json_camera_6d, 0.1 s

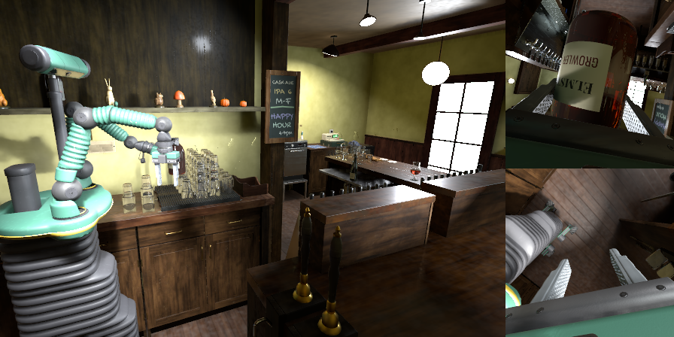R -386 65 1276, 0 97 24, 99 3 -12, 66. L -435 -68 1619, 92 30 26, -19 -24 95, 96. Base. Camera 732, 1 -97 -24
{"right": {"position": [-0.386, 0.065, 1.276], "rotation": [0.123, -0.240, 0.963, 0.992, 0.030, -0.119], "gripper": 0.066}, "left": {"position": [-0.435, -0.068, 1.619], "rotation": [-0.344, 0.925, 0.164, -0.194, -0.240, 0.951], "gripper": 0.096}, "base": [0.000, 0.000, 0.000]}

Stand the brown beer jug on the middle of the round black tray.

{"right": {"position": [-0.385, 0.065, 1.277], "rotation": [0.123, -0.240, 0.963, 0.992, 0.032, -0.119], "gripper": 0.066}, "left": {"position": [-0.434, -0.069, 1.619], "rotation": [-0.341, 0.925, 0.164, -0.194, -0.240, 0.951], "gripper": 0.086}, "base": [-0.014, 0.000, 0.000]}
